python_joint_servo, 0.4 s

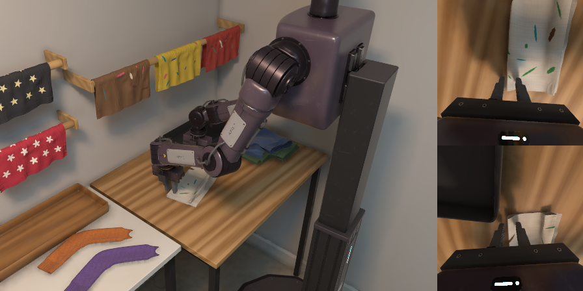R joints 24 -9 -7 44 -5 -69 95, 528 -71 826, -2 12 -99, -99 -15 0, 24. L joints 18 7 -16 56 -44 -61 -27, 494 128 827, 3 -16 -99, -99 -15 0, 24. Torso joints 944. Base. Camera -330 1049 1822, 47 -70 -54, -82 -57 3
right.servo_j([0.414, -0.160, -0.121, 0.772, -0.080, -1.196, 1.666])
right.gripper.move(0.024)
left.servo_j([0.323, 0.125, -0.277, 0.972, -0.764, -1.058, -0.478])
left.gripper.move(0.024)
torso.move(0.944)
base.move(0.000, 0.000, 0.000)

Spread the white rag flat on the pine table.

right.servo_j([0.417, -0.161, -0.121, 0.760, -0.078, -1.186, 1.665])
left.servo_j([0.327, 0.126, -0.287, 0.956, -0.751, -1.045, -0.485])
